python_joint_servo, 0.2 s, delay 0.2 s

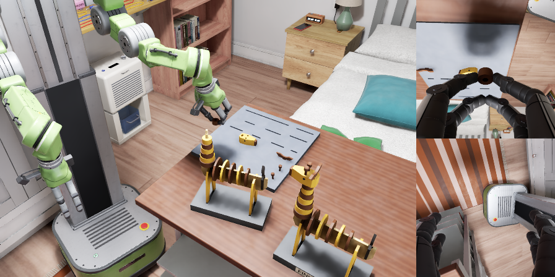R joints 2 -35 95 28 135 127 -47, 388 -194 93, -23 0 -97, -97 1 23, 126, tips 18 -74 147, 18 74 147, -18 74 147, -18 -74 147. L joints 2 -17 84 34 25 -134 56, 474 325 170, -10 39 -92, -97 -25 0, 17, tips 19 16 147, 18 -17 147, -18 -6 143, -18 7 143. Torso joints 799. Base. Camera 1234 -314 855, -62 48 -62, 63 78 -3
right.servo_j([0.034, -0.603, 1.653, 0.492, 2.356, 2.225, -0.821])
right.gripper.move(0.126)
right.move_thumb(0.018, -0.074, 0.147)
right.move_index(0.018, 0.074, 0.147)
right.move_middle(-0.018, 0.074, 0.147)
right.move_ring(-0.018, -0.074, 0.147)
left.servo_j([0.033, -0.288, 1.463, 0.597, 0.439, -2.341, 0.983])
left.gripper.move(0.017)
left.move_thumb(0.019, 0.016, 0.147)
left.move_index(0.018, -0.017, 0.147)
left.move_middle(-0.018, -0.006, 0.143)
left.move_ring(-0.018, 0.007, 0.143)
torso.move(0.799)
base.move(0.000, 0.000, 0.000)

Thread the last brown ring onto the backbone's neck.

right.servo_j([0.034, -0.604, 1.654, 0.492, 2.357, 2.225, -0.821])
right.move_ring(-0.018, -0.073, 0.147)
left.servo_j([-0.094, -0.063, 1.471, 0.460, 0.507, -2.449, 0.957])
left.gripper.move(0.002)
left.move_thumb(0.018, 0.006, 0.143)
left.move_index(0.018, -0.001, 0.141)
left.move_middle(-0.018, -0.002, 0.141)
left.move_ring(-0.018, 0.002, 0.141)
